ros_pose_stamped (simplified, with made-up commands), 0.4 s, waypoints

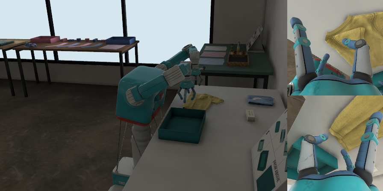R 349 -58 87, 3 0 -100, 100 6 3, 51, tips 0 -32 123, 92 0 112, 0 32 123, -96 0 109. L 347 242 84, 3 0 -100, 100 6 3, 51, tips 0 32 123, 90 0 114, 0 -32 123, -95 0 110. Base. Camera 699 -1791 781, -33 88 -35, 94 34 -4
right_pose: {position: {x: 0.3489, y: -0.0579, z: 0.0871}, orientation: {x: 0.684, y: 0.729, z: 0.011, w: 0.013}}
right_gripper: {position: 0.0510}
right_thumb: {thumb_x: 0.0000, thumb_y: -0.0320, thumb_z: 0.1230}
right_index: {index_x: 0.0922, index_y: 0.0000, index_z: 0.1120}
right_middle: {middle_x: 0.0000, middle_y: 0.0323, middle_z: 0.1234}
right_ring: {ring_x: -0.0960, ring_y: 0.0000, ring_z: 0.1086}
left_pose: {position: {x: 0.3470, y: 0.2417, z: 0.0843}, orientation: {x: 0.685, y: 0.729, z: 0.010, w: 0.010}}
left_gripper: {position: 0.0507}
left_thumb: {thumb_x: 0.0000, thumb_y: 0.0322, thumb_z: 0.1232}
left_index: {index_x: 0.0899, index_y: 0.0000, index_z: 0.1139}
left_middle: {middle_x: 0.0000, middle_y: -0.0319, middle_z: 0.1232}
left_ring: {ring_x: -0.0949, ring_y: 0.0000, ring_z: 0.1098}
base: {forward: 0.0000, left: 0.0000, turn_left: 0.000}

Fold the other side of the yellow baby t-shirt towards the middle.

right_pose: {position: {x: 0.3698, y: -0.0614, z: 0.1059}, orientation: {x: 0.684, y: 0.729, z: 0.011, w: 0.013}}
right_gripper: {position: 0.0507}
right_thumb: {thumb_x: 0.0000, thumb_y: -0.0325, thumb_z: 0.1231}
right_index: {index_x: 0.0961, index_y: 0.0000, index_z: 0.1081}
right_middle: {middle_x: 0.0000, middle_y: 0.0322, middle_z: 0.1235}
right_ring: {ring_x: -0.0957, ring_y: 0.0000, ring_z: 0.1088}
left_pose: {position: {x: 0.3686, y: 0.2401, z: 0.1024}, orientation: {x: 0.685, y: 0.729, z: 0.011, w: 0.010}}
left_gripper: {position: 0.0505}
left_thumb: {thumb_x: 0.0000, thumb_y: 0.0323, thumb_z: 0.1231}
left_index: {index_x: 0.0936, index_y: 0.0000, index_z: 0.1106}
left_middle: {middle_x: 0.0000, middle_y: -0.0321, middle_z: 0.1230}
left_ring: {ring_x: -0.0957, ring_y: 0.0000, ring_z: 0.1091}
